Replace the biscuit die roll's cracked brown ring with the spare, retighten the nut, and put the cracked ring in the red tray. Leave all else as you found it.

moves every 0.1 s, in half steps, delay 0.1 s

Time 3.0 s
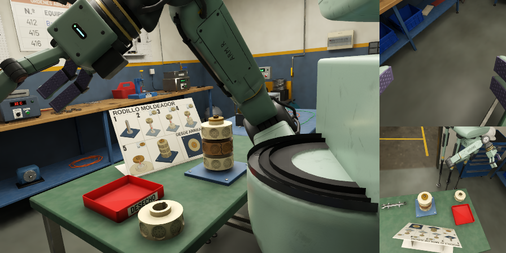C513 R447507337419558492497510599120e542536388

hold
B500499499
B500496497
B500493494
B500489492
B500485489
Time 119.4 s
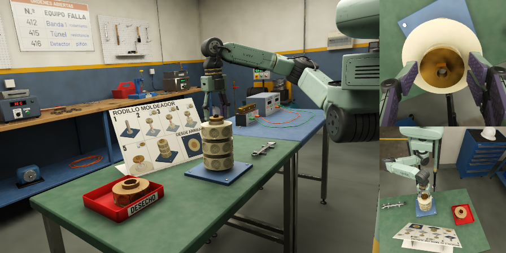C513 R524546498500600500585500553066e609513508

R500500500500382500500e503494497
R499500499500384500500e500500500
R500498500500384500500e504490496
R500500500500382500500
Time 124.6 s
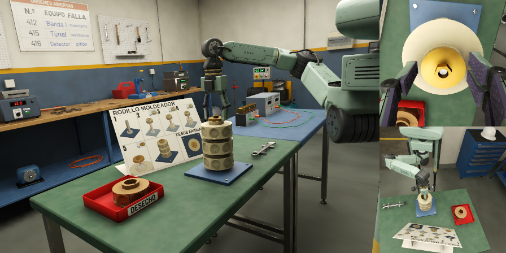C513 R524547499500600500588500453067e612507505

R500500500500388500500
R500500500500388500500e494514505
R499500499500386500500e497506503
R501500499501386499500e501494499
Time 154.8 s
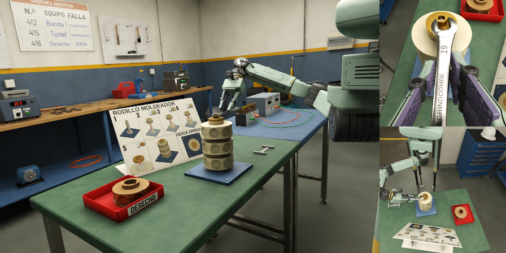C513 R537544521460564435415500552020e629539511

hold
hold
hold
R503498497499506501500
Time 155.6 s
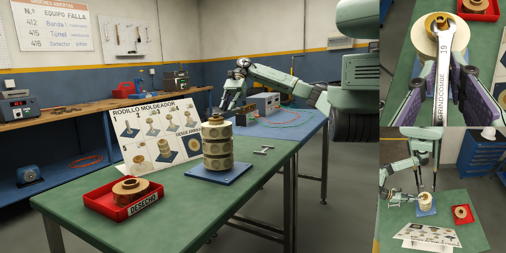C513 R538544521455563437418500558020e633541510

R517500504500514500500
hold
hold
hold
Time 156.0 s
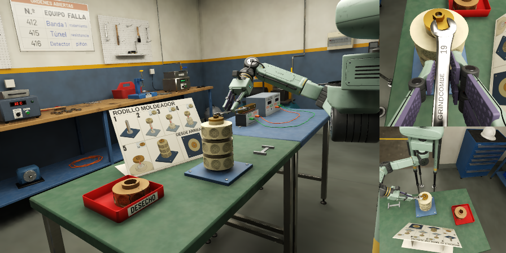C513 R542544522449563442425500566020e639542508

R499500499500498500500
R494502497500496500500
R492504494500492500500
R493502493
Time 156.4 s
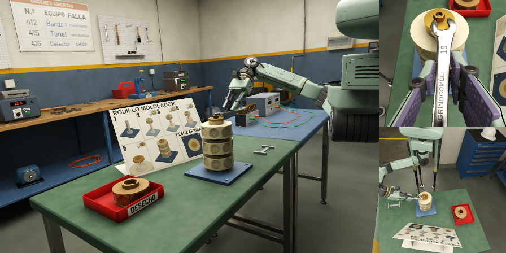C513 R541545522450563441424500565020e639542508

R495500491
R496498493
R493500495
R492500500
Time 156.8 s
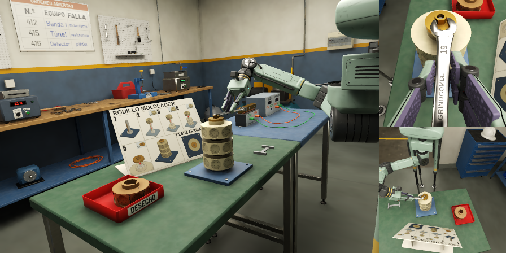C513 R540545520451563440422500563020e637542509

hold
R496498501
hold
hold
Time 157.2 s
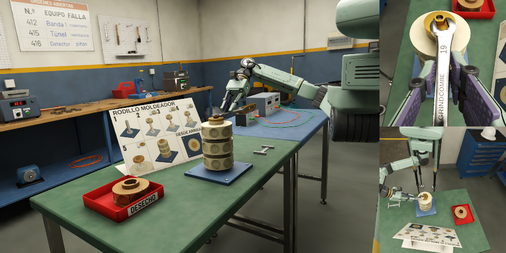C513 R539545520452563439421500562020e636542509

R497500500499500501500
R494500503499496501500
R490500504500490500500
R488498505500488500500
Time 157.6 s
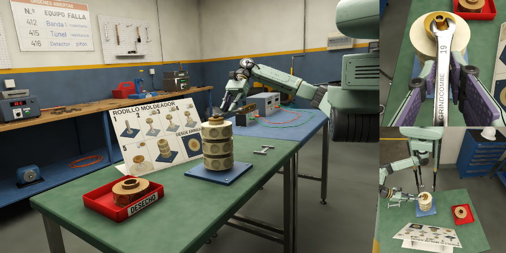C513 R538545520453563438420500560020e635542509

R487498504500488500500
R487500504500488500500
R487500501500488500500
R487500501500488500500
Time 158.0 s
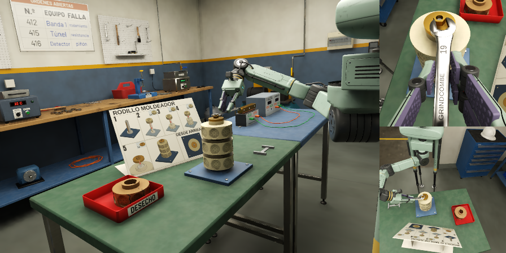C513 R536545522460563434415500552020e628540511

R490500495
R492500488
R495500483
R494498479499498501500
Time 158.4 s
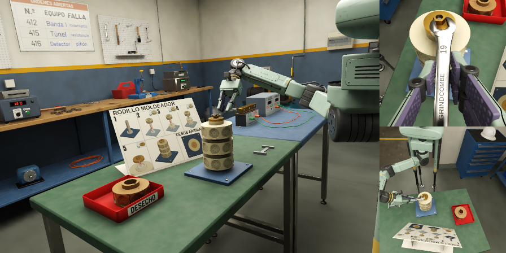C513 R535545522462564433413501549020e625540512

R493498474
R499498499500500500500
R494498500499498501500
hold
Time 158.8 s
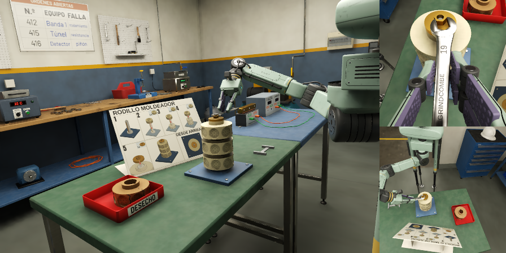C513 R536545522462564433413500549020e625539512

R496502496
hold
hold
hold
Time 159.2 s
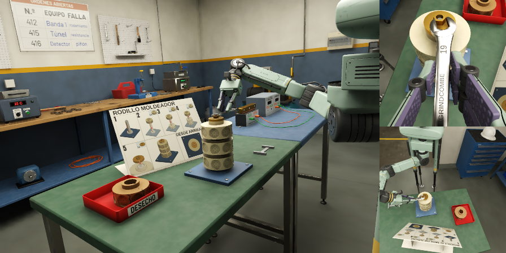C513 R535545522463564433413500549020e625540512

R499498496499502501500
R504498496499504501500
R509498495499508501500
R512500495499508501500
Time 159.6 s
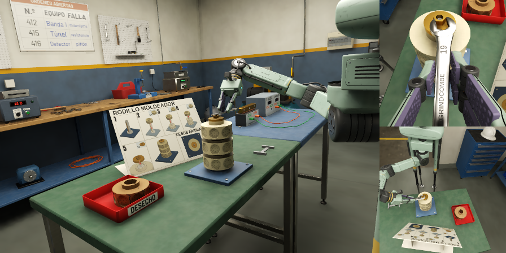C513 R536545522461564433414500551020e626540512

R512500495499508501500
R512500495499506499500
R510498493499508499500
R510498491500508500500
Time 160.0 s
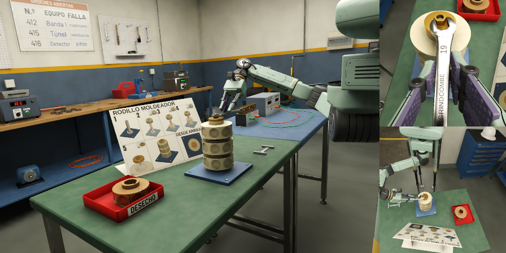C513 R538545521456563436418500557020e631542510

R507498490500506500500
R503498492
R497498494
R493498495
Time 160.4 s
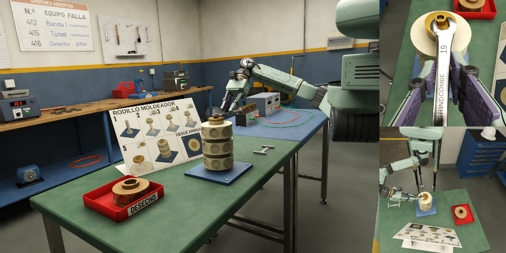C513 R539545520453563439421500561020e636542509

R489498497499494501500
R486498497499490501500
R485498498499488501500
R483500497499486501500
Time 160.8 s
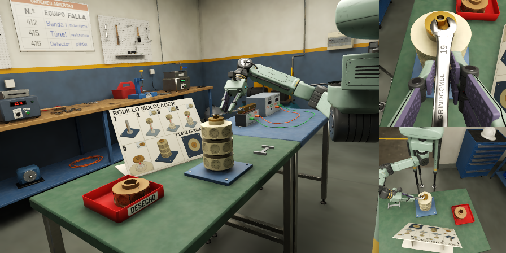C513 R538545520456563436418500557020e633542510

R482500492499486501500
R483500488499488501500
R484498482499490501500
R500498497500502500500
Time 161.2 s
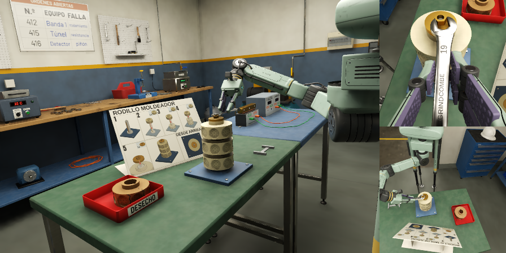C513 R536545521461564433414500551020e627541512

hold
hold
hold
hold
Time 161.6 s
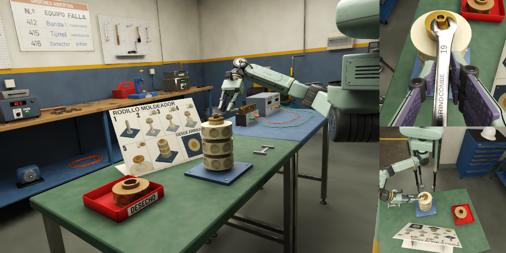C513 R537545521460564434414500552020e627540511

R497498497
R497496500
R497486506
R493474510499504501500
R481466509500506500500
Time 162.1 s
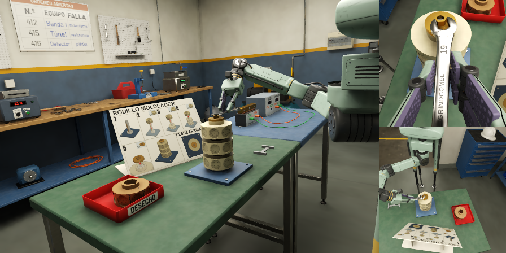C513 R536544522461564434414501551020e626540511

R470470503500506500500
R459478497500506500500
R462490494
R478496496500504500500
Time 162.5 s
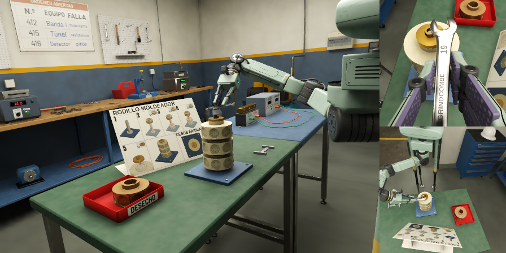C513 R531538522458564435416501555020e622536512

hold
hold
R508504509501492501500
R515510516500484500500
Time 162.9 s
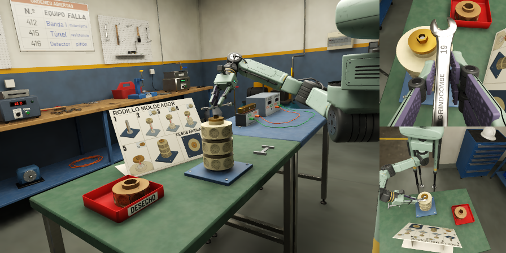C513 R528538522457564436417501556020e621536512

R519514521500480500500
R518516519500478500500e474488502
R515518513500480500500e480484499
R511520506500484500500e487488501
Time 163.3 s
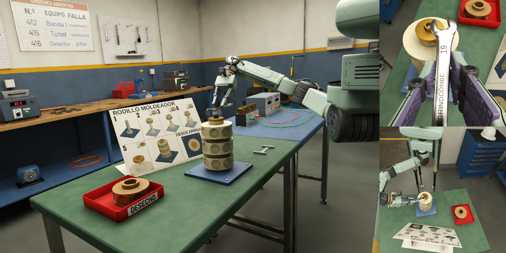C513 R531541526465563431411500545020e616536513

R506518500500488500500e492494500
R503514497500490500500e493492501
R500506497501494499500
hold
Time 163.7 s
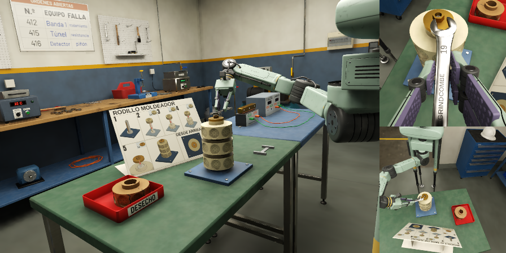C513 R533544526472563428407500536020e614534513

hold
hold
R499500499 B500499500
R496500493 B501497500
R493500490 B501494500
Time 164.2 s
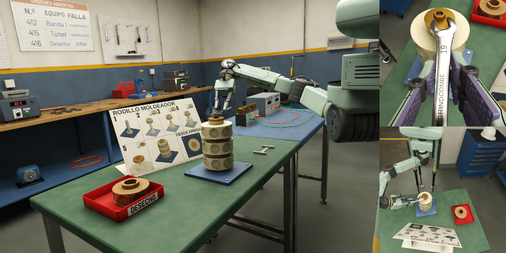C513 R533545526473564428406500535020e614533513

R491498487 B502492500
R489498485 B502490500
R487498482 B503488500
R484500480 B503487500
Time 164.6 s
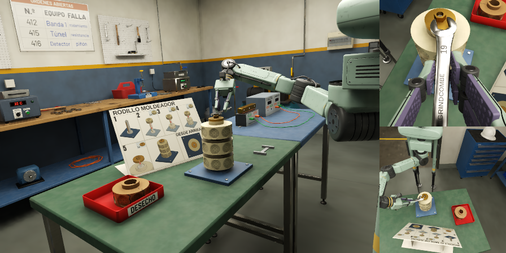C513 R533545526473564428406500535020e616533515

R482500478 B504486500
R480500475499500501500 B504485500
R480498475 B504484500
R480498475 B503484500
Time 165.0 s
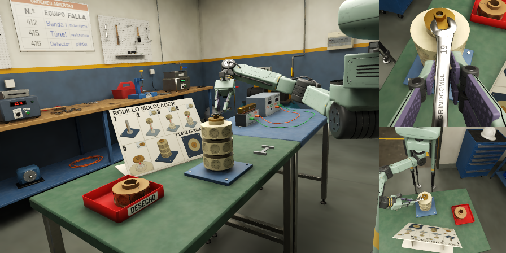C513 R533545526473564428406500535020e619534520

R481498474 B503484500
R483500475 B504485500
R481498477 B504485500
R482498481 B503486500
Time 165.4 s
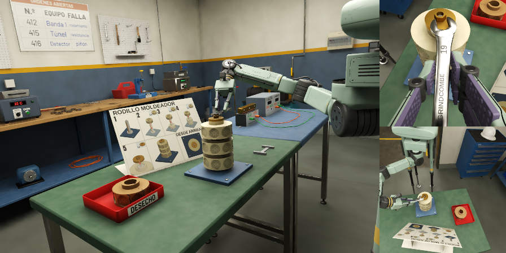C513 R533545526473563428406500535020e622535525

R487498482 B502488500
R488498484 B502490500
R489500485 B502492500
R492500491e500492500 B502494500
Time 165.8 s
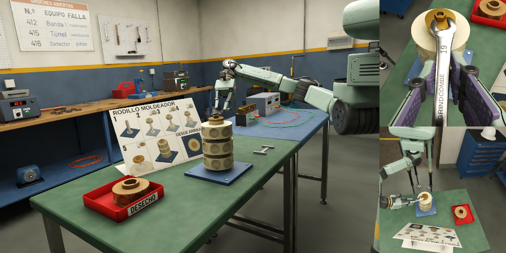C513 R533545526473563428406500535020e625535529

hold
R499498499
hold
hold
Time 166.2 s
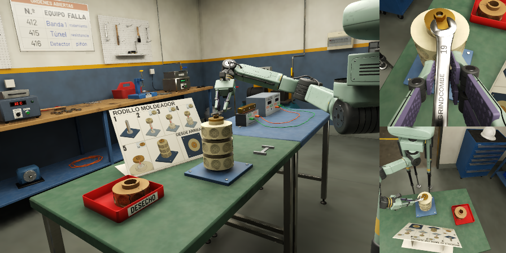C513 R533545526473563427406500535020e626534531

hold
hold
R497498497500498500500
R495498494500496500500
R495498491
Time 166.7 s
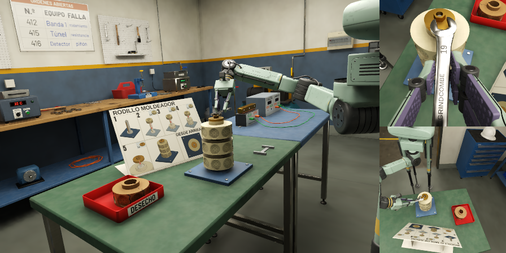C513 R532545526473563427406500535020e625534531

R499498490
R498498491
R493498495
R492500497
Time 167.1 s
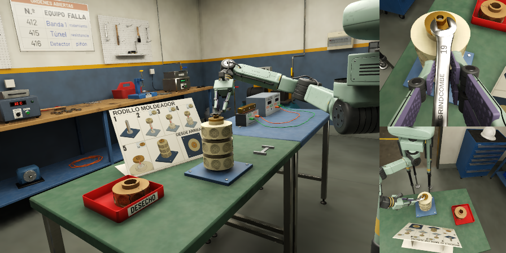C513 R532544524474563427406500534020e625534531

hold
hold
hold
R497498500499500501500
R493498501499496501500
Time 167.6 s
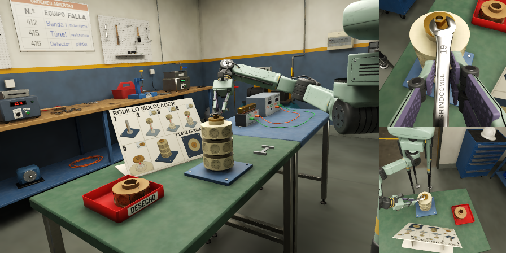C513 R531545524475563427406500533020e624534531

R489498502499490501500
R487500501500488500500
R487500501500488500500
R489500500500490500500
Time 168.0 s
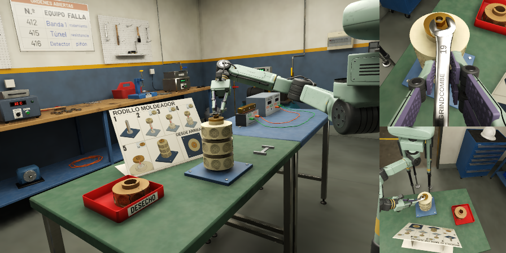C513 R529544524479563425404500527020e618534531

R487500498500488500500
R487500498501488501500
R490500495501492501500
R498498491500498500500
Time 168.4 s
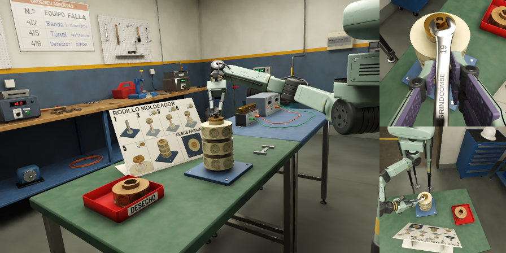C513 R527545524487563423402500517020e611533530

R500498489
R502498487
R503500489
R503500489
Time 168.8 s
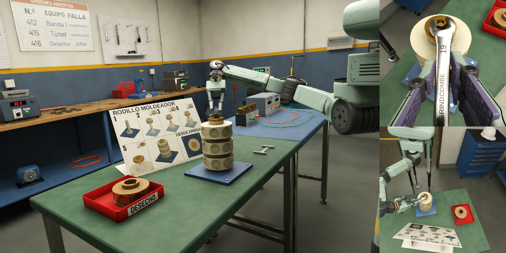C513 R527544522487563423401500516020e611533530

R503500489
R502498490
R503498494
R502498496
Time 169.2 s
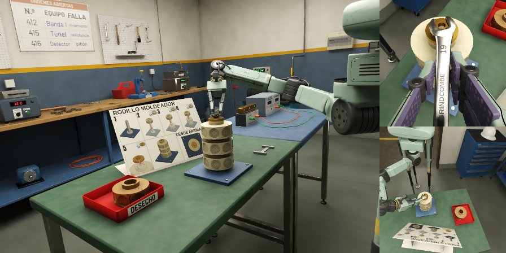C513 R527545520487563424402500517020e613534530

hold
hold
R510500493499510501500
R520500492499522501500
